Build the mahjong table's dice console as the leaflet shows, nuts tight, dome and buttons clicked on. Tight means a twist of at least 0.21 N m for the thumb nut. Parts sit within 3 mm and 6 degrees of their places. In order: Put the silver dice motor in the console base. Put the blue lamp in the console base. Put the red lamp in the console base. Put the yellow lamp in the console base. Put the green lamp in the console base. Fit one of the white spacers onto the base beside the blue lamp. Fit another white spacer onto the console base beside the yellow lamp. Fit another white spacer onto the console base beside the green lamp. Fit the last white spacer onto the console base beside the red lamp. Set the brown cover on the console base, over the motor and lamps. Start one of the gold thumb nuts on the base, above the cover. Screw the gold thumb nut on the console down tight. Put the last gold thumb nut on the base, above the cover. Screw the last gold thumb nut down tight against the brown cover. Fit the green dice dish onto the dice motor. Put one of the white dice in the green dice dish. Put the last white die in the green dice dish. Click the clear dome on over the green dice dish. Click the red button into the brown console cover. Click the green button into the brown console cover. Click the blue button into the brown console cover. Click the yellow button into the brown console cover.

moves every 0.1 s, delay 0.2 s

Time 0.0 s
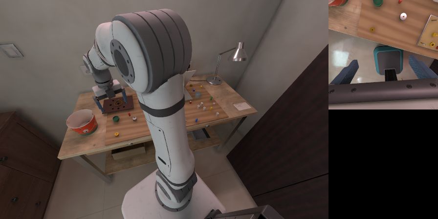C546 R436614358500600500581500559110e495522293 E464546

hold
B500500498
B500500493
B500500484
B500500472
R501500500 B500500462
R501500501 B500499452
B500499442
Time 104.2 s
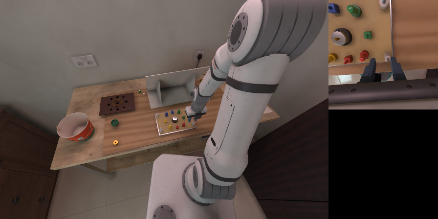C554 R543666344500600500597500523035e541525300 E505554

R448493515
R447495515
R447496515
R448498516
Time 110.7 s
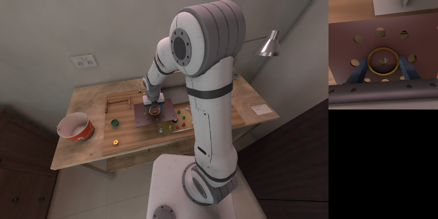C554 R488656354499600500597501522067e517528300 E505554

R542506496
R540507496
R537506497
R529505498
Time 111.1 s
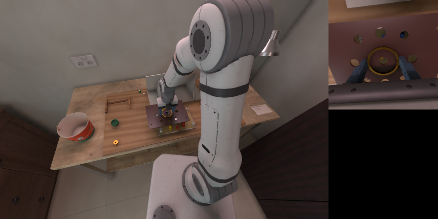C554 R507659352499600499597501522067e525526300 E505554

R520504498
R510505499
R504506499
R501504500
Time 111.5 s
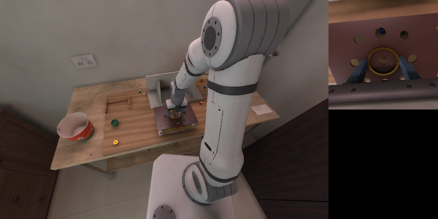C554 R518662351499600500597501522067e530525301 E505554

hold
hold
R499501500
R500503500
R500505500
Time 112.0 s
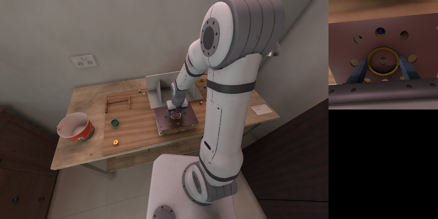C554 R519663351500600500597500522067e530526302 E505554

R500507500
R500510500
R500513500
R500512500
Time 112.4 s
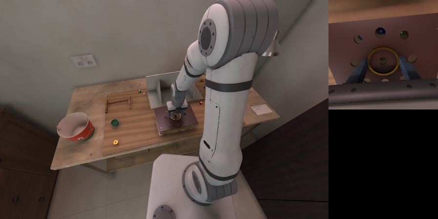C554 R518666351500600499597501522067e530527304 E505554

R500508500
hold
R500500500
hold
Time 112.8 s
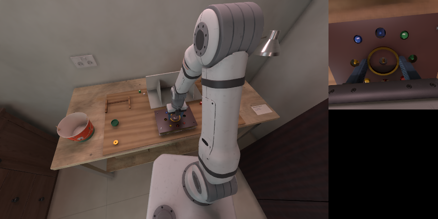C554 R519671351500600499597501522067e529530309 E505554

hold
R500500500501500500510
hold
hold
hold
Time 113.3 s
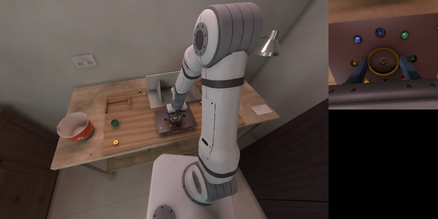C554 R518671351499600500597500522073e529530309 E505554

R499496499
R498489499
R488484496
R472482491
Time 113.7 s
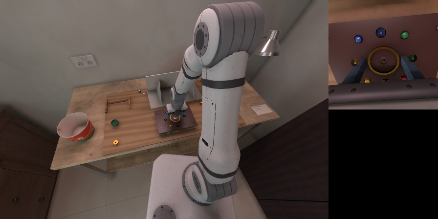C554 R518670351500600500597500522077e529529308 E505554

R458483487
R452484485499500500500
R449487485
R447490485
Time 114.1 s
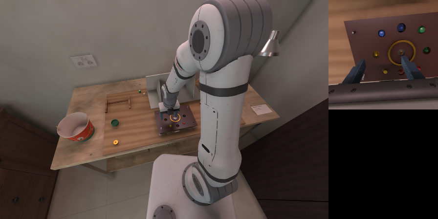C554 R505663347500600500597500522077e525526300 E505554

R447497484
R448505484
R449511482
R450513479
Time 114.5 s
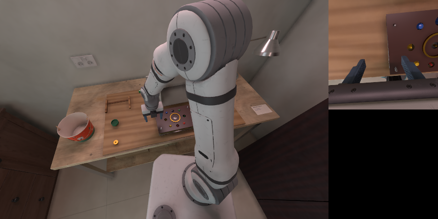C554 R482660340500600500597500522077e516526295 E505554

R450513477
R451511475
R452510474
R452509473
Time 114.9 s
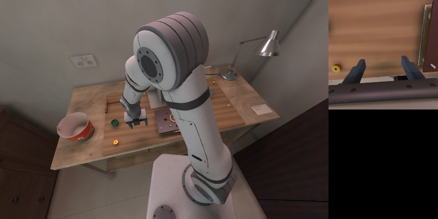C554 R460665331500600500597500522077e503530295 E505554

R451508473
R452507473
R458506476
R468505482
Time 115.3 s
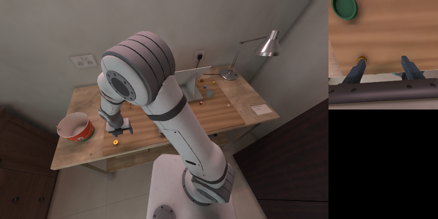C554 R439668319500600500597500522077e490535291 E505554

R480503489
R492501495
hold
R500500500
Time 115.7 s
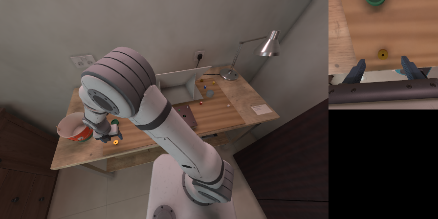C554 R427670313500600500597500522077e482540287 E505554

hold
R500506501500500500465
R501518501
R501525501
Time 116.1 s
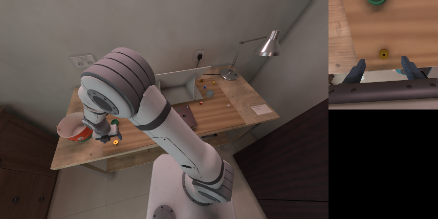C554 R427671313500600500597500522077e481540287 E505554

R500525501
R500517500
R501508500
hold
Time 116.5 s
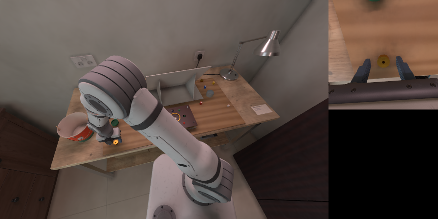C554 R427681313500600500597500522050e477545289 E505554

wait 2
R500499500500500500460
R500499500500500500460
R500500500500500500460
hold
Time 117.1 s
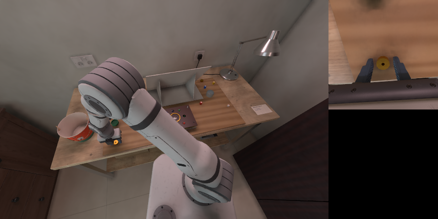C554 R428681313500600500597500522042e476546290 E505554

hold
hold
hold
R500500500500500500464
hold
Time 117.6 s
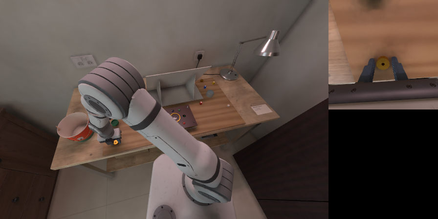C554 R428681313500600500597500522031e476546290 E505554

hold
R501497500500499500500
R504493501500497500500
R513488505500489500500
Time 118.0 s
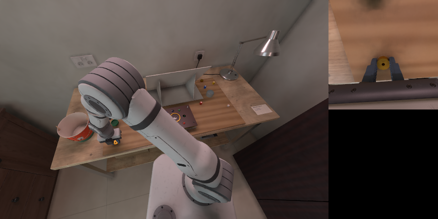C554 R428681313500600500597500522025e476546290 E505554

R525483510500477500500
R532482511500468500500
R531483510500464500500
R528485509500462499500
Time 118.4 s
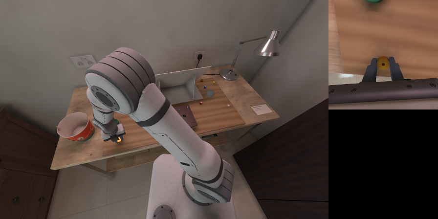C554 R435676316500600500589501546025e481541290 E505554

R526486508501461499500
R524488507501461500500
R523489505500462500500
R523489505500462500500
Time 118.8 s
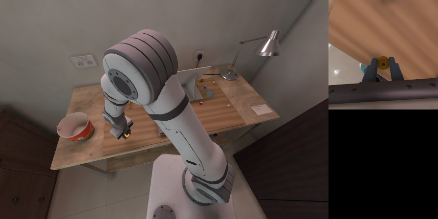C554 R447669319500600500550500587025e491535290 E505554

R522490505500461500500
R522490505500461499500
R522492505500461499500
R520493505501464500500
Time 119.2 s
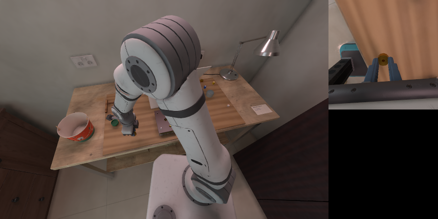C554 R457665322500600499494501600011e499530290 E505554

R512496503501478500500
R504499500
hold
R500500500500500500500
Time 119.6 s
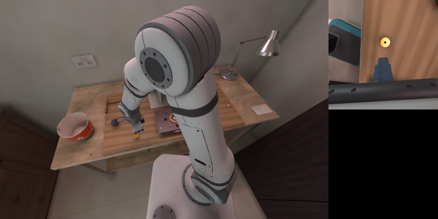C554 R464662323500600500454500589000e505527289 E505554

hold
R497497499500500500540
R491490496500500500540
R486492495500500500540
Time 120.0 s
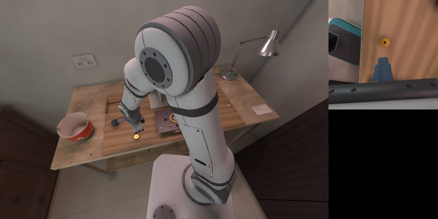C554 R464662323500600500454500589000e505527289 E505554

R483508495500500500540
R484523498500500500533
R494527501
R502521502
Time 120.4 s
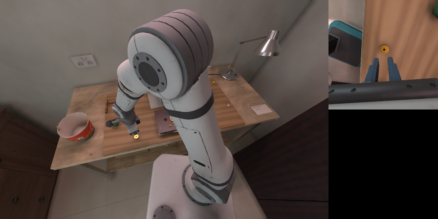C554 R458662322500600500454500589018e502528288 E505554

R503511501
hold
hold
hold
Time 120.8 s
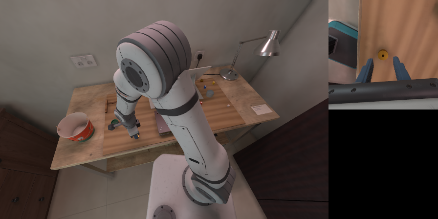C554 R457671322500600500454500589042e496532292 E505554

R501511500
R501523500
R500526500
R500521500
R500512499
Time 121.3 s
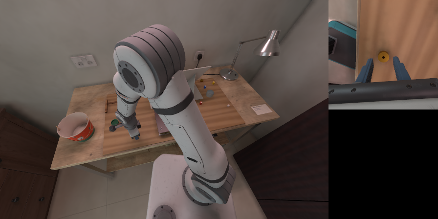C554 R458675322500600500454500589042e493535295 E505554

hold
hold
hold
hold
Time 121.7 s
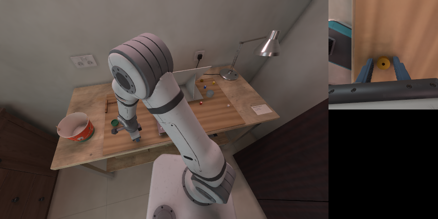C554 R457681322500600500454500589042e490538297 E505554

R500500500500500500460
R500500500500500500460
R500500500500500500460
hold
hold
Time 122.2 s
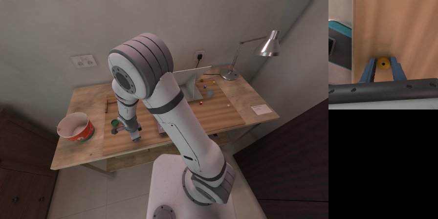C554 R457681322500600500454500589028e490538297 E505554

hold
R501499500
R502494500500499500500
R506487500500496500500
R514476500500485500500
R521468501500475500500
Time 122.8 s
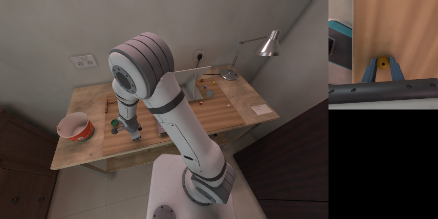C554 R458680322500600500453500588027e490538297 E505554

R525467503500468500500
R526471507500465499500
R526477510500463499500
R528482511500463500500
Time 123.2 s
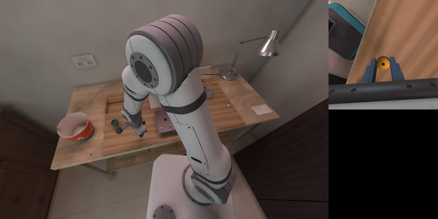C554 R466668322499600500427500568027e502529292 E505554

R532486511500463500500
R535490510500464500500
R539495510500465499500
R540501509501467499500
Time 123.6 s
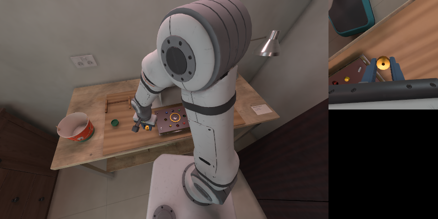C554 R478660327499600500402500519027e514524288 E505554

R530508507501476500500
R517514504500487500500
R507513502500494499500
R502507500
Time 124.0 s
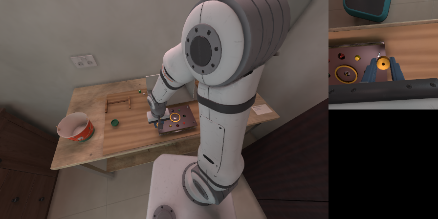C554 R494660330499600500403499474027e521522289 E505554

R500502499
hold
hold
hold
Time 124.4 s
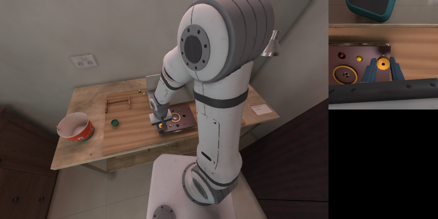C554 R496664331500600500405500469027e520524292 E505554

R500502500
R500504500
R500506500
R500507499
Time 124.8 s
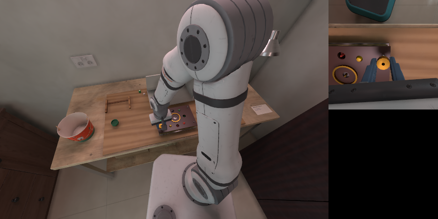C554 R496664331500600500405500469027e519524293 E505554

R500510500
R500512500
R500508500
hold
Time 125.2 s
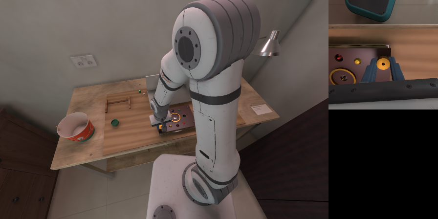C554 R496668331500600500405500469027e518525296 E505554

hold
R500502500500525500500
R500502500500549500500
R500502500500558500500
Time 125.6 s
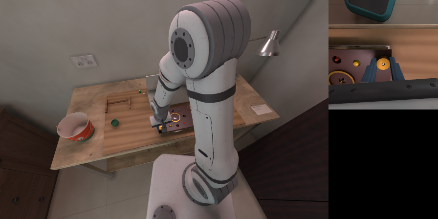C554 R496670331500600500405500469027e517526297 E505554

R500501500500560500500
R500501500500560500500
R500501500500560500500
R500501501500560500500
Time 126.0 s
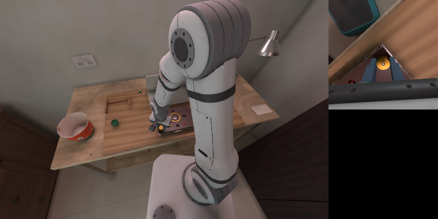C554 R496670331500600500412500547027e517526297 E505554

R500501501500560500500
R500501501500560500500
R500501501500560500500
R500501501500560500500
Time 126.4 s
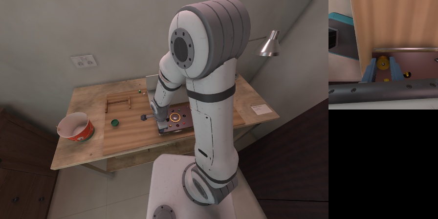C554 R496670331500600500481500598027e517526297 E505554

R500501500500560500500
R501501500500560500500
R501501500500559500500
R501501500500560500500
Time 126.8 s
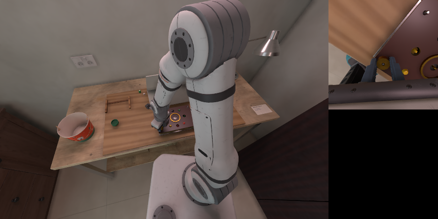C554 R496670331500600500564500577027e517526297 E505554

R501501500500560500500
R501501500500560500500
R501501500500560500500
R501501500500560500500
